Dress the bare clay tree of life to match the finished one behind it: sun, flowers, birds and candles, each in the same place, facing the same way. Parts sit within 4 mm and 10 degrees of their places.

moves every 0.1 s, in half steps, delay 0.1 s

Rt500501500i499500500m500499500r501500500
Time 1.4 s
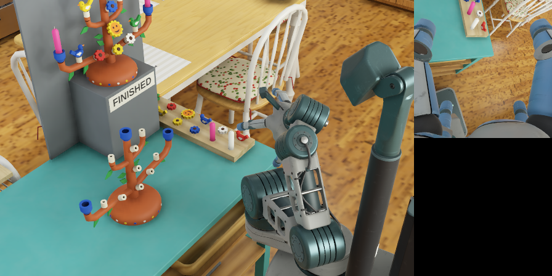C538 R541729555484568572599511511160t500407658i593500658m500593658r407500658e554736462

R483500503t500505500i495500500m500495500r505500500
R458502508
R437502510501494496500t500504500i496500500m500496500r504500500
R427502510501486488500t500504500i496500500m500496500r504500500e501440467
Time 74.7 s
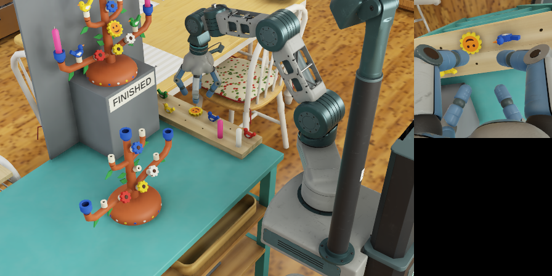C538 R486775665497600501497501400061t500460658i540500657m500540657r460500657e541695621

R488544528499490494500
R492522512
hold
R498500499
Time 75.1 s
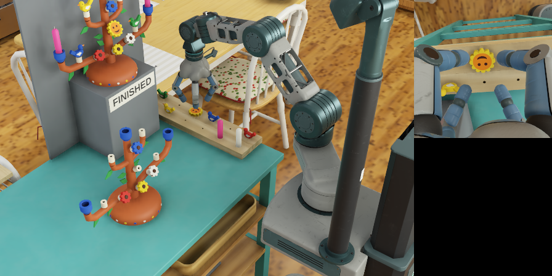C538 R484784671500600499503499400061t500460658i540500657m500540657r460500657e536700624

hold
R500502500
R498516499
R499534497
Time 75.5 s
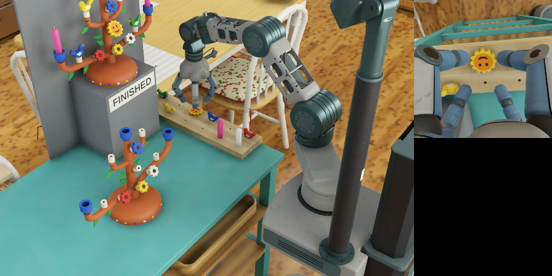C538 R484784670500600500503500400061t500460658i540500657m500540657r460500657e536700624

R498546499
R500546500
R500534500
R500522500
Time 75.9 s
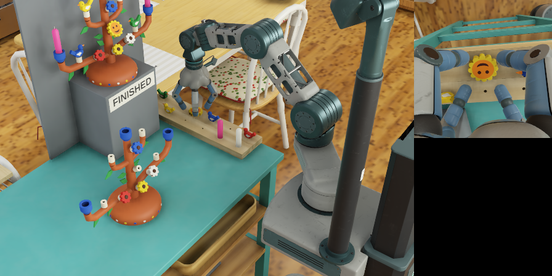C538 R484793670500600500503500400061t500460658i540500657m500540657r460500657e534703626

hold
R500504500
hold
hold
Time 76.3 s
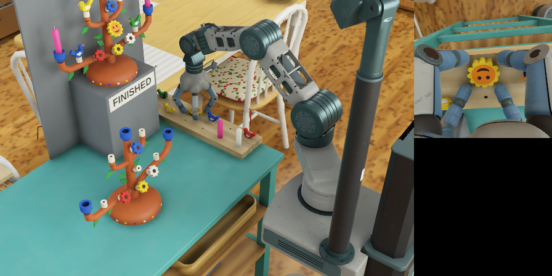C538 R484795670500600500503500400061t500460658i540500657m500540657r460500657e534703626

Rt500505500i496500500m500495500r504500500
hold
Rt500505500i496500500m500495500r504500500
Rt500505500i496500500m500495500r504500500
Rt500505500i496500500m500495500r504500500
Rt500505500i496500500m500495500r504500500
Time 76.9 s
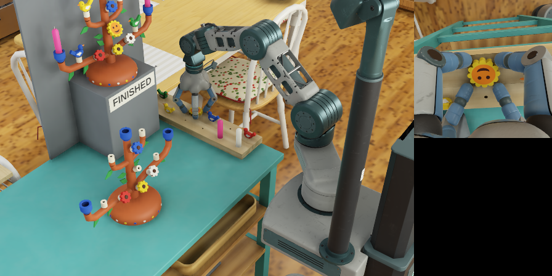C538 R484795670500600500503500400049t500466658i535500657m500534658r465500657e534703626

Rt500505500i496500500m500495500r504500500
Rt500501500i501500500m500499500r504500500
Ri501500500r504500500
Rt500503499i497500500m500496499r501500500
Rt500507498i492500498m500491497r505500498
Rt500510497i487500496m500487496r510500496
R501500498t500510496i487500495m500486494r512500495
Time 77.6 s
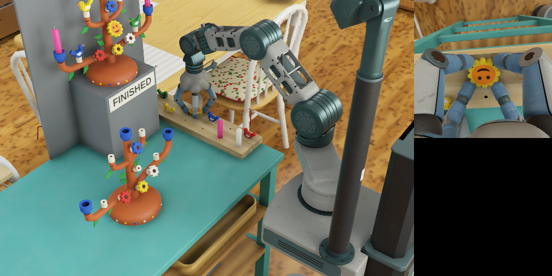C538 R484795670500600500503500400042t500470658i532500657m500531658r470500657e534703626

R501494498m500486495
R500488500
R498480499
R498474499
R499466497
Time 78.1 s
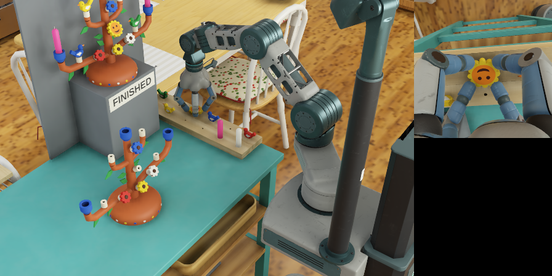C538 R484792670500600500503500400042t500470657i531500657m500531658r470500657e535702625

R501454484502504501500
R506442463504512505500
R508432440503520509500
R510428426504524512500
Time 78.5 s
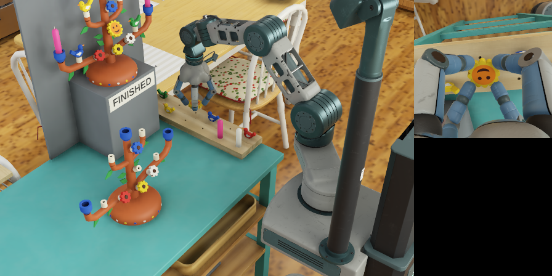C538 R485782665497600502497502400042t500470657i531500657m500531658r470500657e541693618

R508428418504526512500
R506430414503530514500
R504434410501532516500
R501438411502532518500
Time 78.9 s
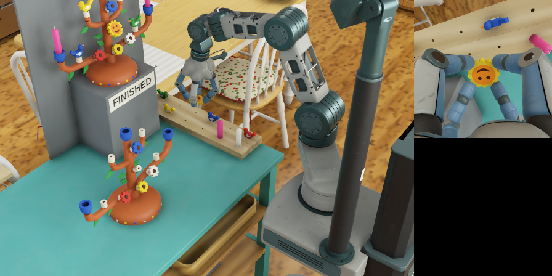C538 R486767648487599507476504403042t500470657i531500657m500531658r470500657e555682604

R501442411501532520500
R498446411500532522500
R495452412498532520500
R494458413498530520500
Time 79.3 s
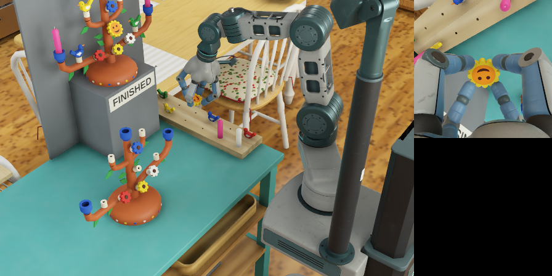C538 R486755629475596513454500411042t500470657i531500657m500531658r470500657e569678593

R493462412498530520500
R493464412500530522500
R490468413499530523500
R487474413499528523500
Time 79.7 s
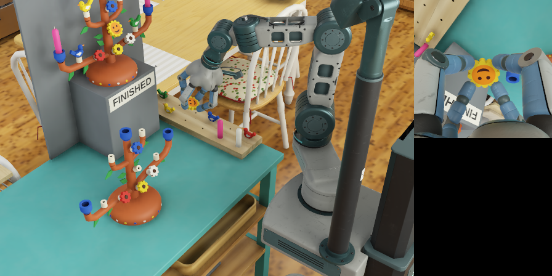C538 R484746610463591520436490424042t500470657i531500657m500531658r470500657e579678590

R485478412499528523500
R484482411497528525500e472500527
R480488409499526526500e451494515
R480494406498526528500
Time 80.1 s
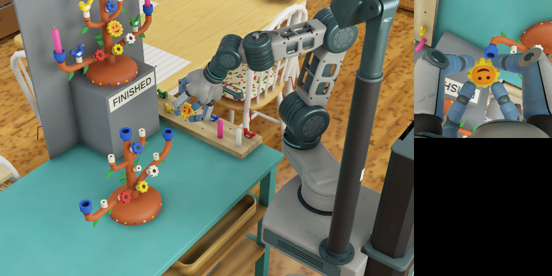C538 R480742592451583528424476439042t500470657i531500657m500531658r470500657e574679595

R472500403498526528500
R468508402498524528500
R466516401497524529500
R463526402496522531500
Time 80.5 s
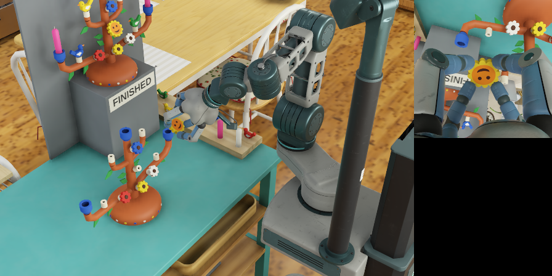C538 R474742572441572536421459454042t500470657i531500657m500531658r470500657e557678585

R457536407495518528500
R454544415495516525500
R459544433495514521500
R465538456496508517500
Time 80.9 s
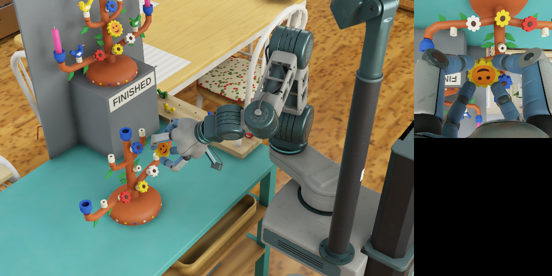C538 R465750553433561543426442467042t500470657i531500657m500531658r470500657e544681563

R478526480498504511500t500508497m499486495
R492514494
hold
hold
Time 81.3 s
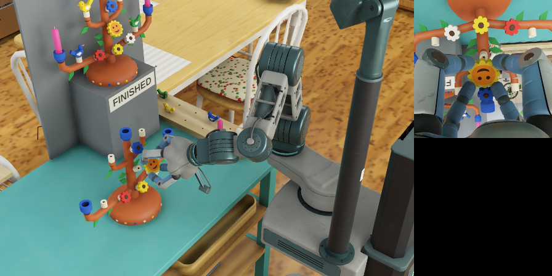C538 R461754548431557545428437470042t500470657i531500657m500531657r470500657e541683558

hold
hold
R487510508
R476520517499500502500
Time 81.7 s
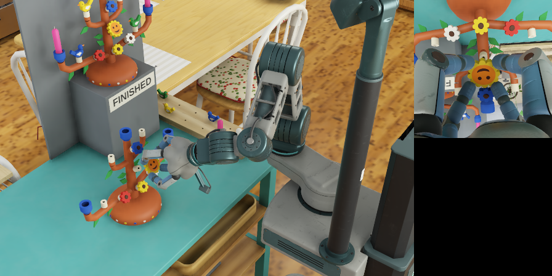C538 R461754549431557544429437470042t500470657i531500657m500531657r470500657e541683558

R471524521
R475522519501500503500
R480518515
R483514510
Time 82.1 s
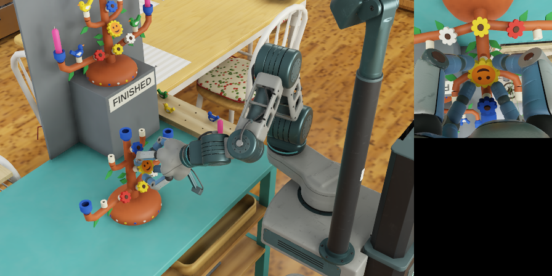C538 R455759553430556545429436470042t500470657i531500657m500531657r470500657e538684557

R484512509
R486512510
R490508508
Rt500508498m499486495
